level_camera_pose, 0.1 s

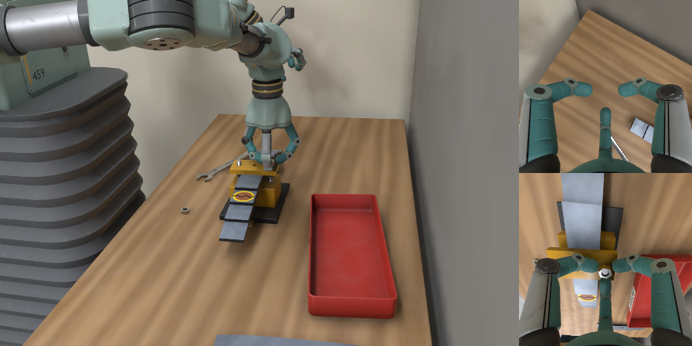R 3 436 934, 0 100 -1, 80 0 -60, 23, tips 0 -20 132, 17 10 133, -17 10 133. L 70 329 1257, 61 78 12, 61 -37 -70, 41, tips 0 28 133, 25 -14 133, -25 -14 133. Base. Camera 1368, -2 44 90, 100 4 0
R501609483500600499580500440023t500500500i500500500m500500500 L518582564561578512561463430041t500500500i500500500m500500500 B500500500

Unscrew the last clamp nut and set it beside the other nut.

R501609483500600500534500406024t500501500 L517582564561578512561463430041
